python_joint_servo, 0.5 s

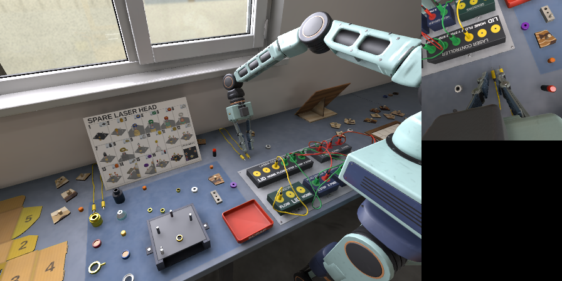R joints 1 76 32 62 -22 79 -151, 490 169 48, -53 2 -85, 3 100 1, 19. Torso joints 453. Base. Camera -118 592 587, 76 -32 -57, -41 -91 -4
arm.servo_j([0.020, 1.334, 0.563, 1.082, -0.382, 1.372, -2.635])
arm.gripper.move(0.019)
torso.move(0.453)
base.move(0.000, 0.000, 0.000)

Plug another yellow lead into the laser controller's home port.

arm.servo_j([0.000, 1.413, 0.553, 0.952, -0.377, 1.412, -2.646])
